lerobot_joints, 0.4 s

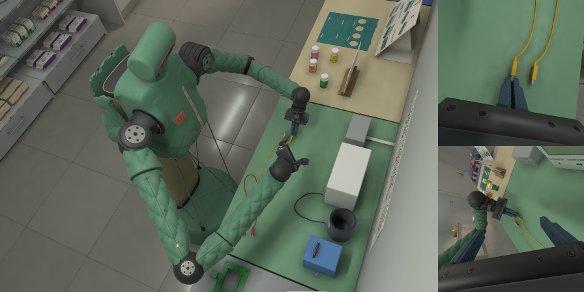R joints 65 39 -75 119 -82 44 26, 616 95 210, -10 84 -53, 61 -37 -70, 110. L joints -1 44 -7 127 -110 95 -52, 535 302 16, 1 -46 -89, -100 -3 0, 3. Torso joints 744. Base. Camera 967 -737 1649, -38 41 -83, 87 47 -16
{"right_j1.pos": 65.3, "right_j2.pos": 39.1, "right_j3.pos": -75.3, "right_j4.pos": 118.9, "right_j5.pos": -82.1, "right_j6.pos": 44.1, "right_j7.pos": 25.7, "right_grip.pos": 100, "left_j1.pos": -0.7, "left_j2.pos": 44.3, "left_j3.pos": -6.6, "left_j4.pos": 126.6, "left_j5.pos": -109.9, "left_j6.pos": 94.5, "left_j7.pos": -52.3, "left_grip.pos": 3, "t1.pos": 743.7, "forward.pos": 0.0, "left.pos": 0.0, "turn_left.pos": 0.0}

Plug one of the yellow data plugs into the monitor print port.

{"right_j1.pos": 65.3, "right_j2.pos": 39.1, "right_j3.pos": -75.3, "right_j4.pos": 118.9, "right_j5.pos": -82.1, "right_j6.pos": 44.1, "right_j7.pos": 25.7, "right_grip.pos": 100, "left_j1.pos": -0.1, "left_j2.pos": 44.6, "left_j3.pos": -6.5, "left_j4.pos": 127.0, "left_j5.pos": -109.4, "left_j6.pos": 95.0, "left_j7.pos": -51.7, "left_grip.pos": 0, "t1.pos": 743.8, "forward.pos": 0.0, "left.pos": 0.1, "turn_left.pos": 0.0}
